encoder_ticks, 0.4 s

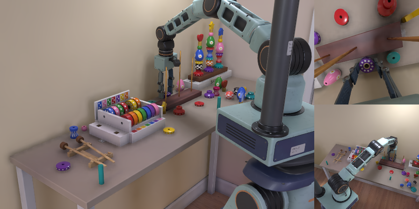R joints 7 68 15 53 -21 56 -12, 718 -19 37, 8 -6 -99, -37 93 -9, 52. Torso joints 378. Base. Camera -671 772 591, 82 -44 -36, -47 -88 1
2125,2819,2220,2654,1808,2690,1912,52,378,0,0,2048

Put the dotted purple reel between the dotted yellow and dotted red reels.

2131,2734,2229,2659,1825,2770,1898,46,378,0,0,2048
